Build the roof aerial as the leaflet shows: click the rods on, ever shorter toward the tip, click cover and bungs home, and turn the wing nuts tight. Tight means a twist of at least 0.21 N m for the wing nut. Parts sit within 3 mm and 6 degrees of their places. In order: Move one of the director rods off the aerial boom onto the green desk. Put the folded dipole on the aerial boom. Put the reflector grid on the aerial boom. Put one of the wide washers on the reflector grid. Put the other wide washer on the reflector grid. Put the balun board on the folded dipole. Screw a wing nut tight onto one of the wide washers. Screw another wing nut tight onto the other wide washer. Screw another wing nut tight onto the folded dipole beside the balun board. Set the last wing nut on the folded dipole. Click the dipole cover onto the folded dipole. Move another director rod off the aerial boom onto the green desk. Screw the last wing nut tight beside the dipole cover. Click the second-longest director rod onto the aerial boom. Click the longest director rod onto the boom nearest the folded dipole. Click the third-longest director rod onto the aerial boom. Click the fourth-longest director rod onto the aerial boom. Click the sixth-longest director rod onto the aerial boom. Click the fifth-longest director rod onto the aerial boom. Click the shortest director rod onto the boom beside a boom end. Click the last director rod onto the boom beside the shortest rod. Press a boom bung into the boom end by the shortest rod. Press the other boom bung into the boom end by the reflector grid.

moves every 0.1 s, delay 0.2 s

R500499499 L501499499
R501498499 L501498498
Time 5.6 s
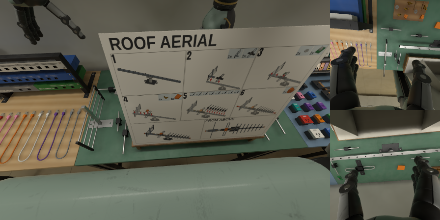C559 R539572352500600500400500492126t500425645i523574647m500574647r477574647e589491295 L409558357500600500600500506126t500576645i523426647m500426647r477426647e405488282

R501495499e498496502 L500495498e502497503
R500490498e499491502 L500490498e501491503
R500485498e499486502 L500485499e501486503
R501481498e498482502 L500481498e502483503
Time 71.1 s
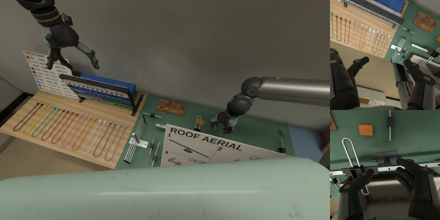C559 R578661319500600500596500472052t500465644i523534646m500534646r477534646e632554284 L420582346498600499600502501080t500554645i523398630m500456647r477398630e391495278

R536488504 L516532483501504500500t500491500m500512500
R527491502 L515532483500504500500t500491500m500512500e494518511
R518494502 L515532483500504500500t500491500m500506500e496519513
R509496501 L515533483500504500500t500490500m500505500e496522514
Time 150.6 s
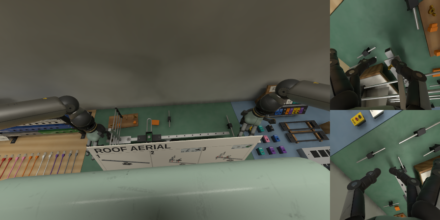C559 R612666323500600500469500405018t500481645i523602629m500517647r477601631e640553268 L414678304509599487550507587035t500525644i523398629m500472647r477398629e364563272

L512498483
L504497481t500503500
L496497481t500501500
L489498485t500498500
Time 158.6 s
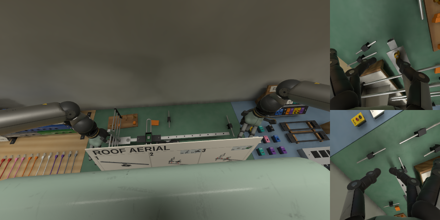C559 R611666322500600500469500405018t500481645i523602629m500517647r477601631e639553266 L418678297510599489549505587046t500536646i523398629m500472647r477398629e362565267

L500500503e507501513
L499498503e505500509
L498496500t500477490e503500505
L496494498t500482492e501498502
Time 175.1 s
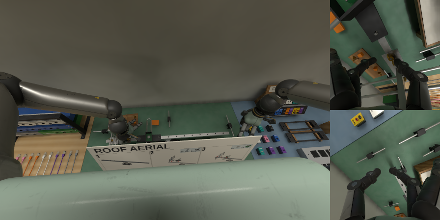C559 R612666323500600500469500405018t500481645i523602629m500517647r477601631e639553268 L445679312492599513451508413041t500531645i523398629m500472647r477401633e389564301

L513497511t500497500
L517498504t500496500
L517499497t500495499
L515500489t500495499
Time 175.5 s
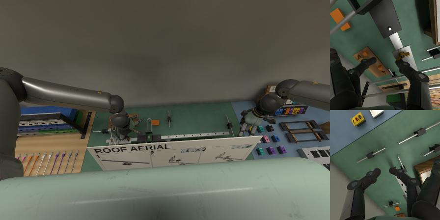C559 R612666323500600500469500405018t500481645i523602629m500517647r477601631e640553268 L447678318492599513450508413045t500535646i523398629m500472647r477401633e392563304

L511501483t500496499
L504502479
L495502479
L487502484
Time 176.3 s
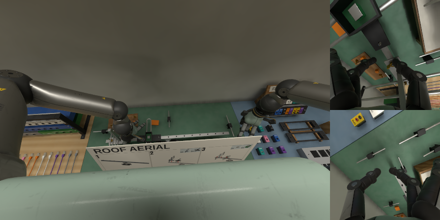C559 R611666323500600500469500405018t500481645i523602629m500517647r477601631e639553268 L449678309492599513451508413036t500526644i523398629m500472647r477401633e393565304

Lt500505501
hold
L496499500t500504501
L495499502
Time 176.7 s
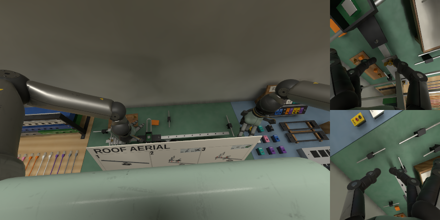C559 R612666323500600500469500405018t500481645i523602629m500517647r477601631e639553268 L448679309492599513451508413039t500529645i523398629m500472647r477401633e392565303

L493499505
L493499508
L493499510t500502500
L494499510
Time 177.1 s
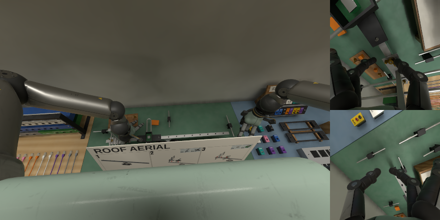C559 R611666323500600500469500405018t500481645i523602629m500517647r477601631e639553268 L447678310492599513451508413041t500531645i523398629m500472647r477401633e391565303

L494500502t500499499
L495500493t500496499
L497500492t500495499
L499500497t500495499
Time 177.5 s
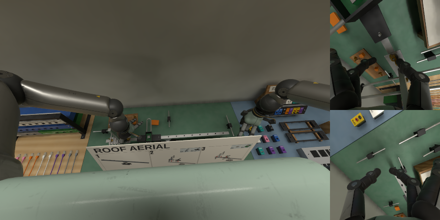C559 R611666323500600500469500405018t500481645i523602629m500517647r477601631e639553269 L446678312492599513451508413046t500536646i523398629m500472647r477401633e390564302

L501499505t500497500
L501498512
L502498516t500497500e506495505
L502499517
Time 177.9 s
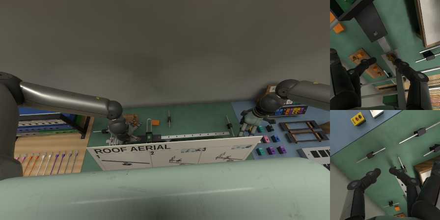C559 R612666323500600500469500405018t500481645i523602629m500517647r477601631e640553268 L446679311492599513451507413042t500532645i523398629m500472647r477401633e390564302

L503499517t500490499
L505499516t500486498
L504499514t500482498
Lt500477497
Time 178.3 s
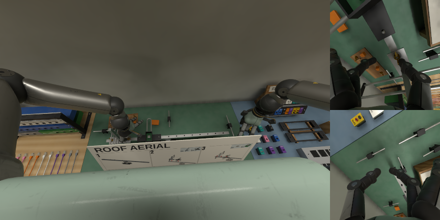C559 R612666324500600500469500405018t500481645i523602629m500517647r477601631e639553269 L446678316492599512451506413052t500542646i523398629m500472647r477401633e392563304

Lt500473497
Lt500471496
Lt500468495
Lt500466493
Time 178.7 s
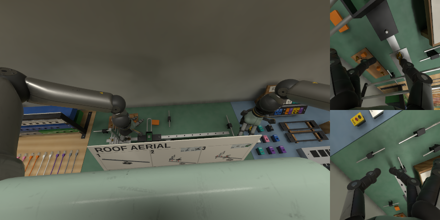C559 R612666324500600500469500405018t500481645i523602629m500517647r477601631e640553270 L447678317492599511451506413055t500545646i523398629m500472647r477401633e393563305

Lt500465492
Lt500463491
Lt500463490
Lt500462489
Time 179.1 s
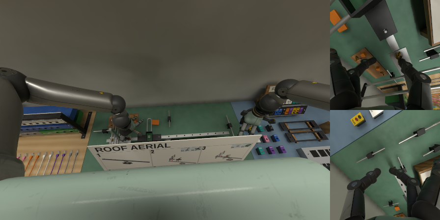C559 R612666324500600500469500405018t500481645i523602629m500517647r477601631e640553270 L447679317491599511451505413051t500541646i523398629m500472647r477401633e393563305

hold
Lt500463488
L505498513
L502498507t500464488
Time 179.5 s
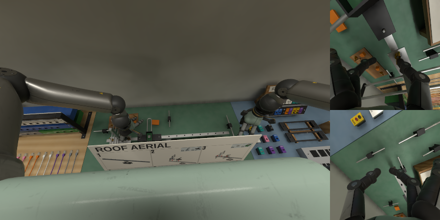C559 R612666324500600500469501405018t500481645i523602629m500517647r477601631e640553270 L446679316491599511450505413047t500537646i523398629m500472647r477401633e393564305

L499498501t500465488
L498497498
L499496498
L501494500t500476490
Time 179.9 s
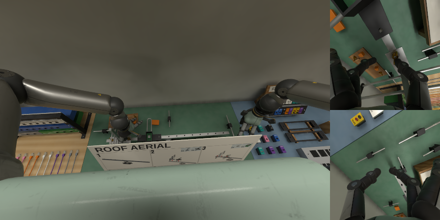C559 R612666324500600500469500405018t500481645i523602629m500517647r477601631e640553270 L445679314491599511450506413038t500528645i523398629m500472647r477401633e391564304

L502491502t500480491
L504487503t500484493
L506484505t500487494
L508488511500501500500t500496498
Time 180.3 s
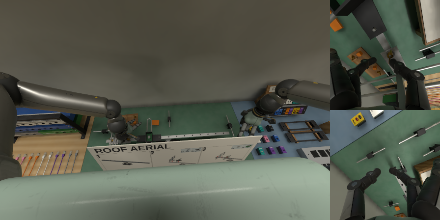C559 R612666323500600500469500405018t500481645i523602629m500517647r477601631e640553269 L444678311492599512450507413028t500518642i523398629m500472647r477401633e389564301

L510493518500503500500t500513505e512493509
L512497526500508500500t500520507e516494511
L514500532500513500500t500509506m500502500e518495512
L515500538500520500500m500505500
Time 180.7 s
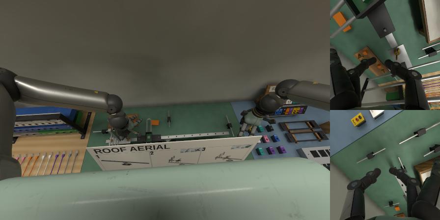C559 R612666323500600500469500405018t500481645i523602629m500517647r477601631e639553268 L447673316492599513449508414020t500510639i523398629m500472647r477401633e390560303

L514499542501526500500t500498502m500509500
L509494545501531499500t500497501m500511500
L501488546501534499500t500498500m500504499r500496497e506483504
Re499500502 L490480543501536499500t500492498i500502502m500508497r500498499e495483498
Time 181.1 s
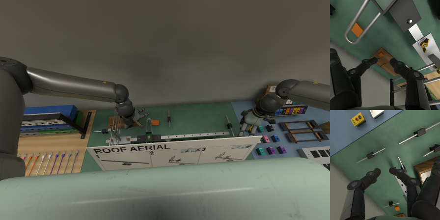C559 R612666323500600500469500405018t500481645i523602629m500517647r477601631e639553268 L453673332496599515427507432026t500520645i523398629m500476647r477401633e397558307

Re499501502 L480474538500537499500t500498500i500500499m500502500r500496497e485486492
L471470531500537499500t500498500m500503500
L465468524501537499500t500496498i500502501m500507498r500501500
L461468515501537499500t500501501i500498498m500500501r500499499
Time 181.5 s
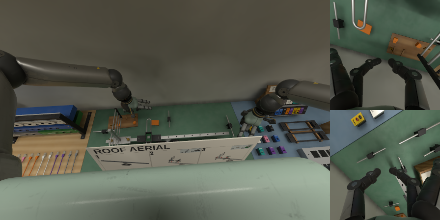C559 R611666323500600500469500405018t500481645i523602629m500517647r477601631e639554268 L450666351505599515403509478013t500515644i523398630m500485645r477399631e395551306

L457469507500538500500e479482483
L456473496500538500500t500503501i500496496e475490479
L455477488500537500500e476494478
L457483481499535500500i500496496e477498478
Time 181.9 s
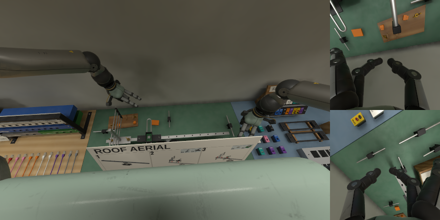C559 R612666323500600500469500405018t500481645i523602629m500517647r477601631e640554268 L435652359514598511406509534011t500515645i523402633m500486646r477398630e386542299

L461490478499532500500i500496496e481501481
L467503478499529500500i500496496e487506487
L472517481499527500500e492511493
L478534484500525500500e499520500
